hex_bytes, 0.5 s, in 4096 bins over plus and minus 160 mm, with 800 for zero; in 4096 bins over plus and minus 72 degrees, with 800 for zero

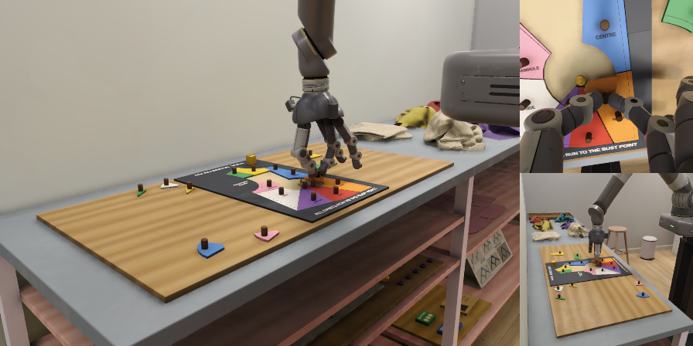R 129 262 998, 4 100 2, 84 -4 54, 6, tips 0 -17 176, 30 102 174, 0 12 178, -30 94 176. Base. Camera 315, -1 26 96, 100 3 0

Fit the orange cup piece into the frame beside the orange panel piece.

7FC80282B8008007F9FFF800800800800800800800800800800800800800800800
